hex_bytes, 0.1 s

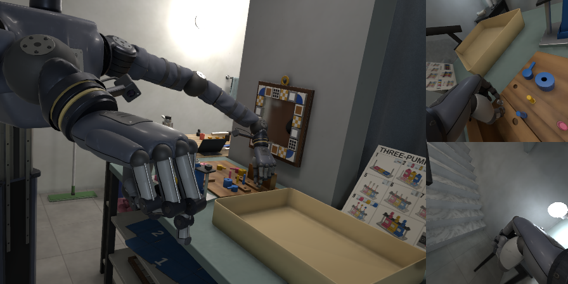R -11 161 302, 38 90 -19, 80 -43 -43, 0, tips 21 44 80, 18 47 124, 6 44 75, -10 40 66, -22 39 60. L 224 420 1249, 0 100 0, -25 0 97, 12, tips 15 -28 124, 15 -65 126, 7 -44 74, -10 -40 66, -22 -40 60. Base. Camera 456, 3 22 97, 99 -12 0

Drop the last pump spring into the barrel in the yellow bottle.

800800800800800800FFF800800800800800800800800800800800800800800800800800800800800800F2A80080080080C80880A800800800800800800800800800800800800
